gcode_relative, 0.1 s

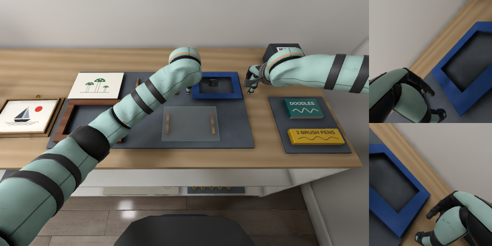R 609 -229 805, 3 0 -100, 100 1 3, 17, tips 13 19 105, 13 60 106, 5 36 62. L 609 -14 806, 2 0 -100, -100 -1 -2, 17, tips 13 -19 104, 13 -59 105, 5 -36 62. Base. Head 0 46. Camera 194 -1 1255, 51 0 -86, 0 -100 0

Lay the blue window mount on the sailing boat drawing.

T1 G91 G1 X-1.1 Y2.5 Z-4.9 A-0.2 B0.3 C-0.2 S17.1
T2 G91 G1 X-1.5 Y-1.0 Z-5.8 A0.0 B0.0 C0.0 S16.5
